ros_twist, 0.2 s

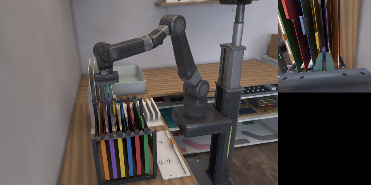R 588 184 321, 0 0 -100, 100 -1 0, 7. Base. Camera 592 1194 766, -14 -91 -40, -98 17 -5

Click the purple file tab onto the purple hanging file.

twist: {linear: {x: 0.061, y: -0.025, z: -0.074}, angular: {x: 0.00, y: 0.00, z: 0.00}}
gripper: {position: 0.000}
cmd_vel: {linear: {x: 0.000, y: 0.000}, angular: {z: 0.00}}
